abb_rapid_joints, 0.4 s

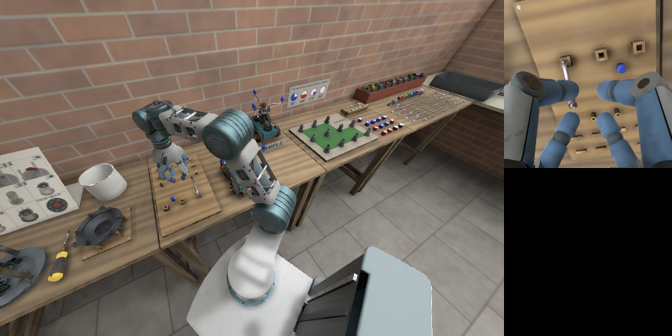R joints 80 -89 24 79 1 77 1, 510 -99 1027, -1 0 -100, 99 12 -1, 36, tips 0 -27 157, 27 0 157, 0 28 157, -27 0 157. Torso joints 583. Base. Head -54 46. Camera -13 98 1556, 40 -56 -72, -81 -58 0
MoveAbsJ [79.6,-88.7,24.1,79.1,0.9,77.1,1.3], vmax, fine, tool0;
g_MoveTo 36.0;
Set_thumb [0.0,-27.0,157.1];
Set_index [26.7,0.0,157.1];
Set_middle [0.0,28.0,157.3];
Set_ring [-27.4,0.0,157.5];
Set_torso [582.9];
Set_base [0.0,0.0,0.0];
Set_head [-54.2,46.4];

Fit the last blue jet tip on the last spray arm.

MoveAbsJ [73.8,-86.4,32.4,77.5,-0.3,69.9,25.7], vmax, fine, tool0;
g_MoveTo 36.3;
Set_thumb [0.0,-27.2,157.1];
Set_index [27.0,0.0,156.9];
Set_middle [0.0,28.6,157.1];
Set_ring [-27.5,0.0,157.4];
Set_base [0.1,0.0,0.0];
